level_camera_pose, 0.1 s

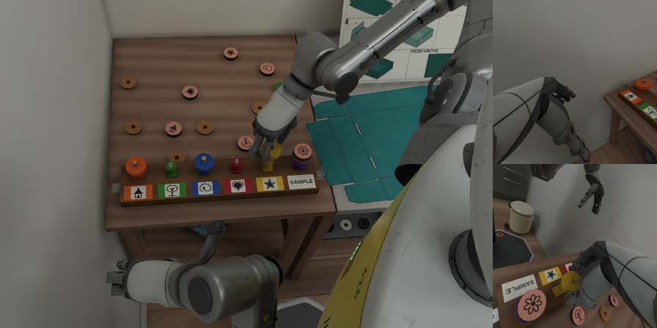R 120 830 541, 0 100 0, -72 0 -69, 39, tips 14 22 134, 26 76 135, 7 77 135, -11 47 60. L -106 792 243, -3 94 35, 100 2 4, 104, tips 9 10 133, 25 -112 135, 6 -113 135, -11 -113 131. Base. Camera 1718, 6 86 51, 100 -7 0
R530708385500600500428500431039t500500500i500500500m500500500r500500500 L474698311497594535600502504104t500500500i500500500m500500500r500500500 B500500500

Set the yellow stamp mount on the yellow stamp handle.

R530708385500600500428500431024t500514497i499493498m500494498
